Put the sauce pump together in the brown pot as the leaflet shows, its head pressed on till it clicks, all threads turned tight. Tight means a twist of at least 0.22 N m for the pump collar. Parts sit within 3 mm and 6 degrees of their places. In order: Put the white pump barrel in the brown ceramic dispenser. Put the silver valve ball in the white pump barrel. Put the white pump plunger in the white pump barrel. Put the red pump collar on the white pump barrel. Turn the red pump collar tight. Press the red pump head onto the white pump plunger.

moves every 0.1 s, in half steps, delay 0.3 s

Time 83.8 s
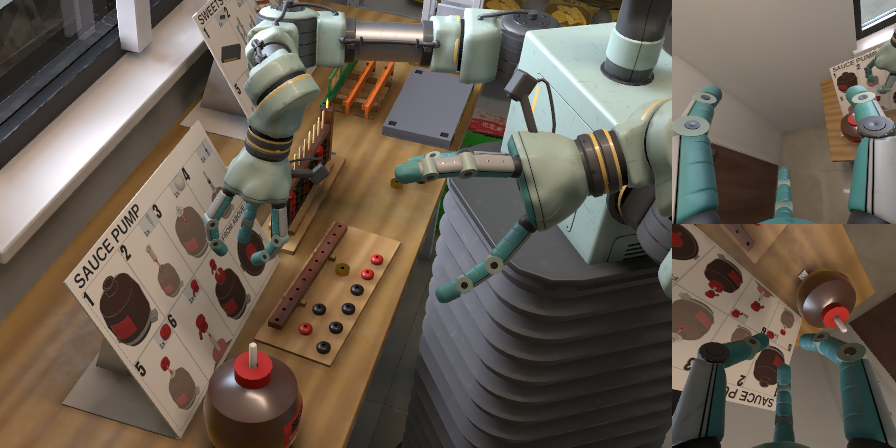C539 R475701486478596485495484401041t500472647i525514646m475514647e488661562 L525631419407537497500507600142t500582647i571459647m429459647e603645365

R477492624516466524500
R476492632523462518500
R473492639529458513500
R472490643532454511500
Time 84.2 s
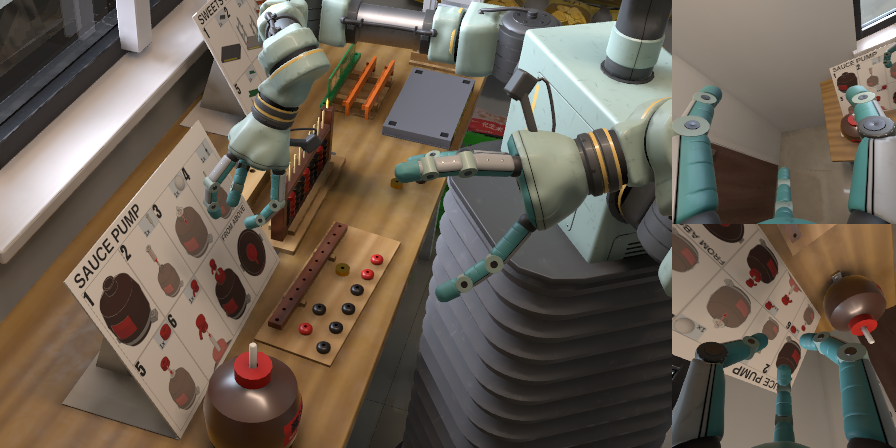C539 R470700505466592483513487402042t500471646i525515647m475514647e490660581 L525631419407537497500507600142t500582647i571459647m429459647e603645365

R469490648536452508500
R468488652540448507500
R466486654542446507500
R466482654541446505500
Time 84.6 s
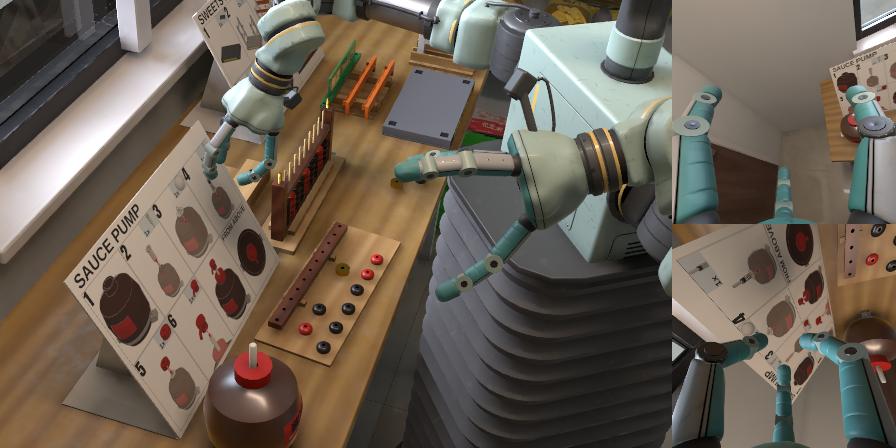C539 R465698529461592489538505408042t500471646i525515647m475514647e498656601 L525631419407537497500507600142t500582647i571459647m429459647e603645365

R464478652541446503500
R461474651539448501500
R456476642538448499500
R454490630533452494500
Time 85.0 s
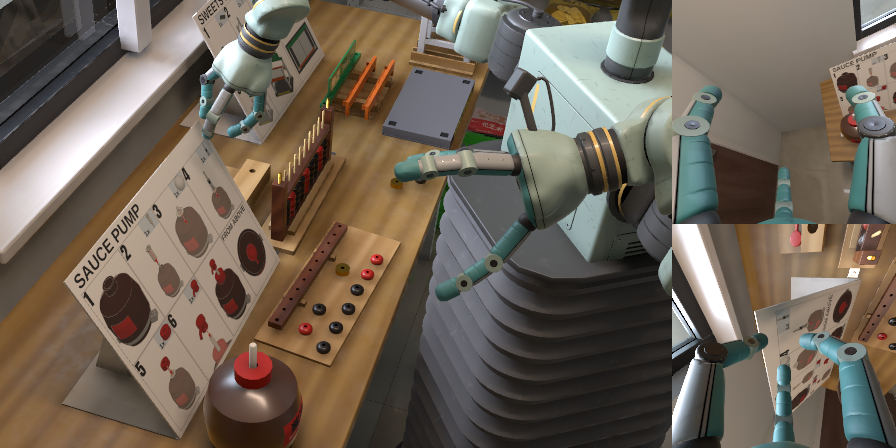C539 R459696556460592499564527428042t500471646i525515647m475514647e510652618 L525631419407537497500507600142t500582647i571459647m429459647e603645365

R460538596528454485500
R471588564518458475500e498516500
R484616535511462468500
R489616520504470467500
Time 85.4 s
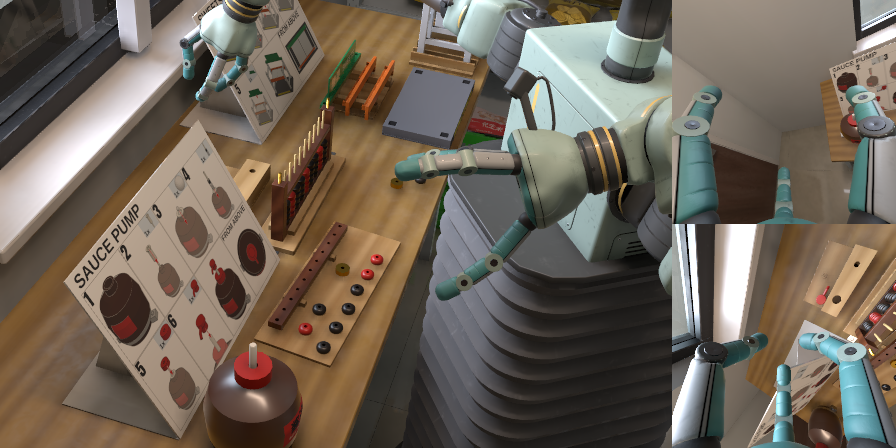C539 R451694580461592506582538458042t500471646i525515647m475514647e520651628 L525630419407537497500507600142t500582647i571459647m429459647e603645365

R494606511500476467500
R497596507498480468500
R499588504497484470500
R498584502497486472500
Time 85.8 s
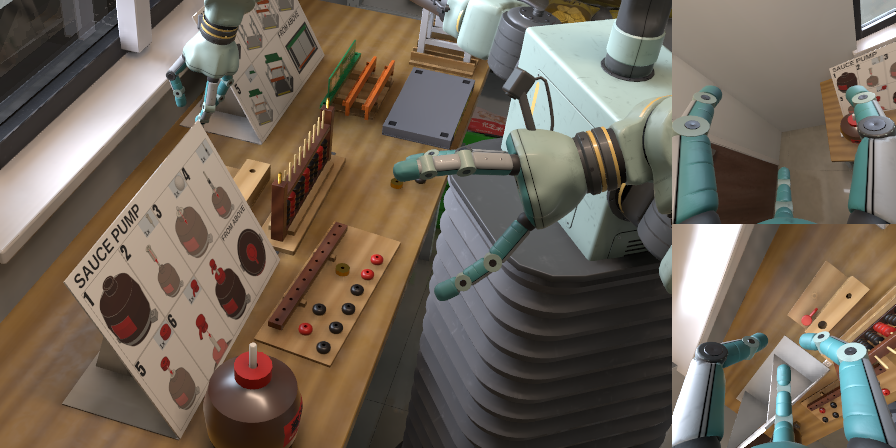C539 R448713587478597505595523479042t500471646i525515647m475514647e518654627 L524631419407537497500507600142t500582647i571459647m429459647e603644365

R498582502496490476500
R498580502496492478500
R500580502497494480500
R500578500497496482500
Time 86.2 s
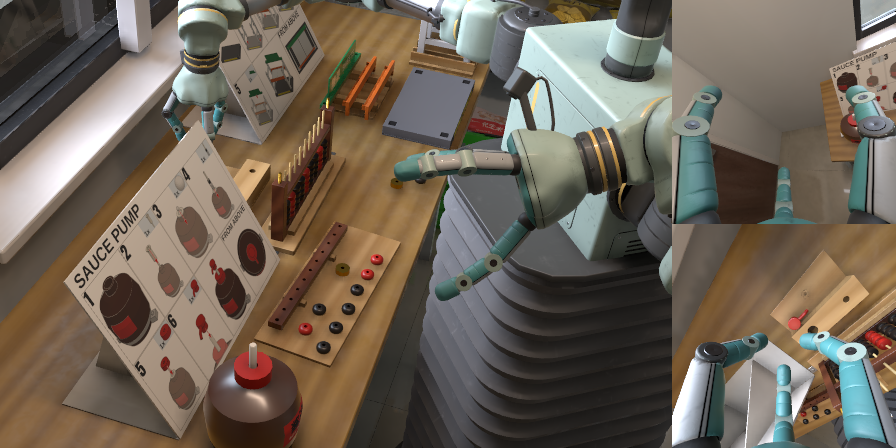C539 R448729587496600502599505489042t500471646i525515647m475514647e512659621 L525631419407537497500507600142t500582647i571459647m429459647e603644365

R502570500498496486500
R502558500499498492500
R502542502
R504528499
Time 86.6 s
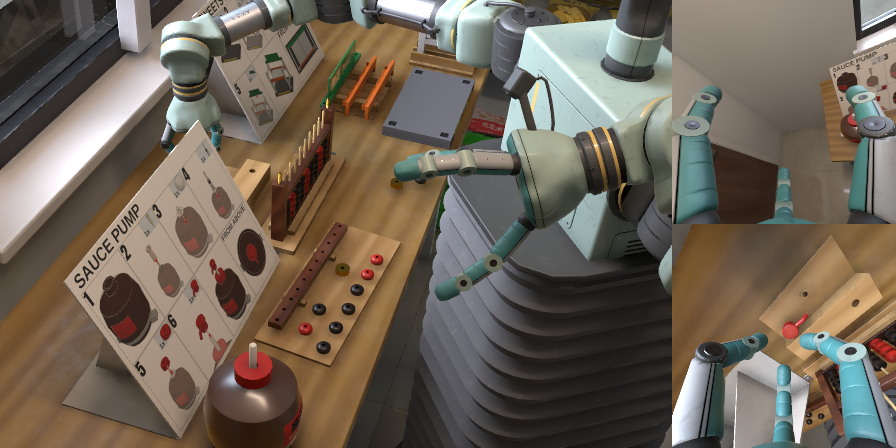C539 R447744588508600500599492492042t500471646i525515647m475514647e507665615 L525631419407537497500507600142t500582647i571459647m429459647e603644365

hold
R502504500
hold
hold
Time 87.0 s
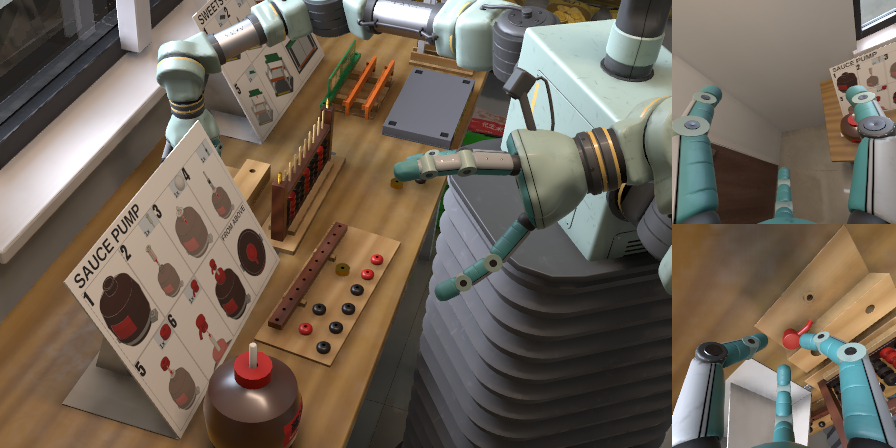C539 R448751588511599500599489493042t500471646i525515647m475514647e505670611 L525631419407537497500507600142t500582647i571459647m429459647e603644365

hold
hold
hold
R504496499
R504496497
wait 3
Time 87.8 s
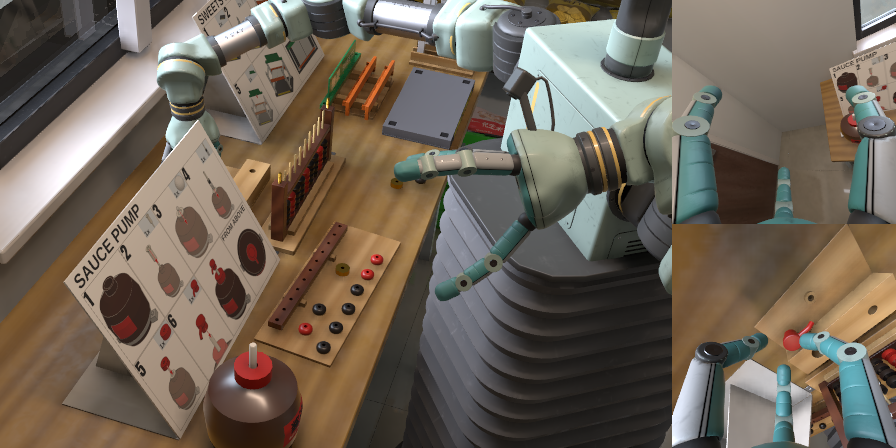C539 R447752588510599500599490493042t500471646i525515647m475514647e505671611 L525631419407537497500507600142t500582647i571459647m429459647e603644365

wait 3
R502514500
R502530500500502500500
R502542500
R502542500
R502536500
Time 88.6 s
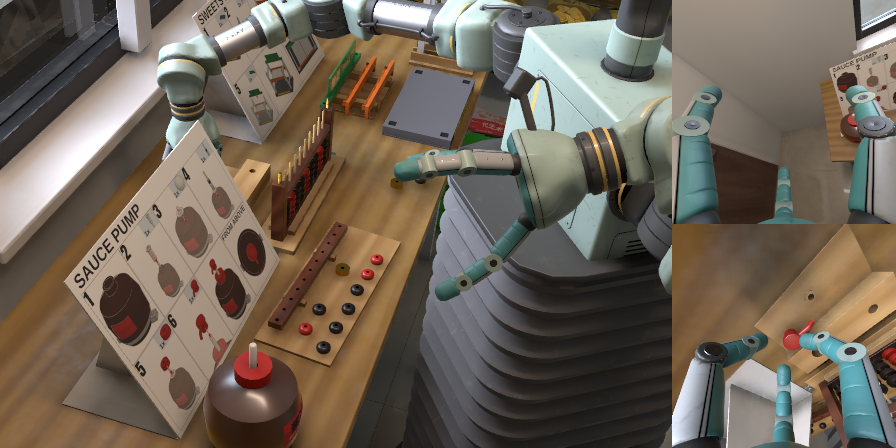C539 R447752587510599500599490493042t500471646i525515647m475514647e505671611 L525631419407537497500507600142t500582647i571459647m429459647e603644365

R504526499t500504500i497498500m504498500
R506512499t500505500i496497500
R508504499
Rt500503499i496498498m504498498
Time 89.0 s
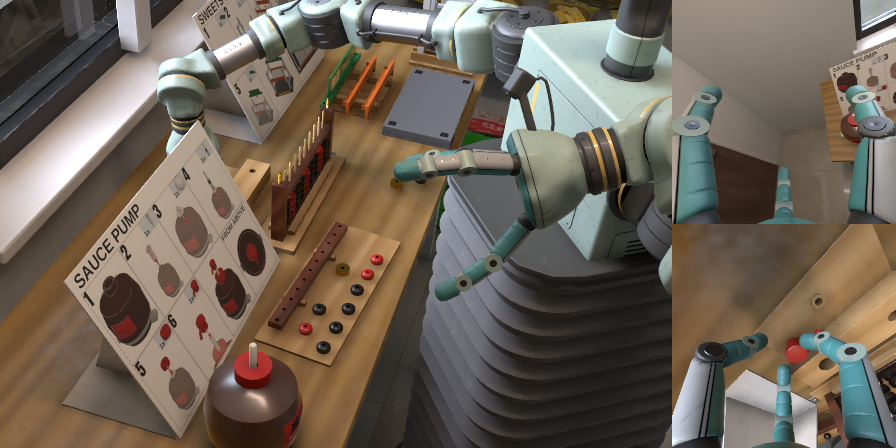C539 R447760587511599500599489492042t500471646i525515647m475514647e504675608 L525631419407537497500507600142t500582647i571459647m429459647e603644365

Rt500500501i499500500m501500500
Rt500503499i496498498m504497498
Rt500506498i492496497m508495497
Rt500501500i500500501m500500501
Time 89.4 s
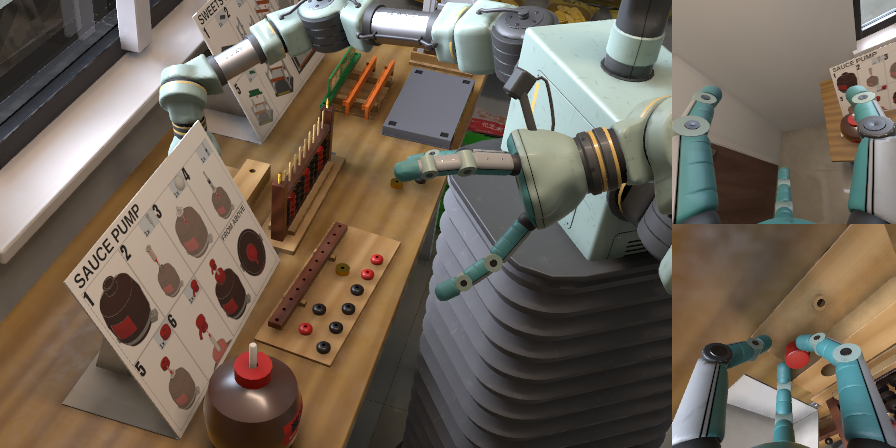C539 R448762587510599500599490492033t500476646i521512646m479512646e504676608 L525631419407537497500507600142t500582647i571459647m429459647e603644365

Rt500498501m499502501
Ri501503501m499503501
R504496501
R502496502m500502500
